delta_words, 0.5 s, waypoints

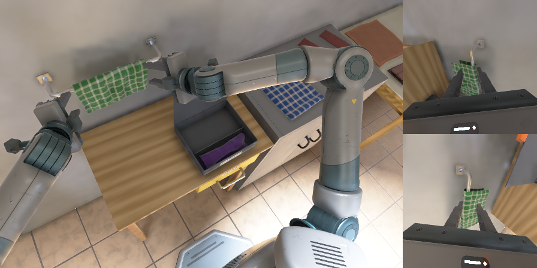R -95 654 541, -63 56 54, 30 82 -50, 42. L -306 654 414, -19 55 81, -30 -82 49, 44. Base. Camera 1054, 8 89 46, 100 -9 0

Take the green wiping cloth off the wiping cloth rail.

R left 42 down 30 away 46 tipaway 6 cw 5 tipright 1 close 10 L right 9 down 27 away 72 tipaway 2 ccw 5 tipleft 6 close 12 B500500500
